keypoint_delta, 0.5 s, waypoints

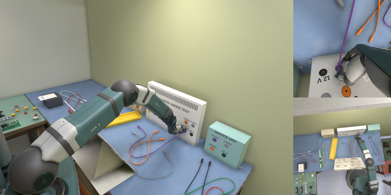R 253 651 923, 88 36 31, -46 78 42, 0, tips 18 34 107, 19 53 108, 6 45 62. Base. Camera 720, 2 43 90, 100 -5 0

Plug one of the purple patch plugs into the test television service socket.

R508502507498503502502496498t501515492i503484489m500500500 B500500500
